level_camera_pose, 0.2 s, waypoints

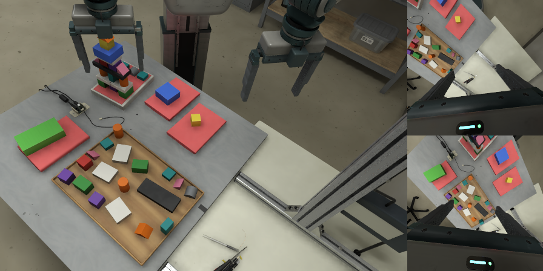R -181 550 585, 1 100 1, 99 -1 15, 128. L 225 505 488, 1 100 0, 98 -1 21, 128. Base. Camera 1015, 9 82 56, 99 -11 0
R455638396501600501599499515128 L556626372501600500598499521128 B500500500

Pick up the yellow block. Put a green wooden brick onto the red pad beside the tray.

R438657379500600500600500494076 L544643393500600500598500521088
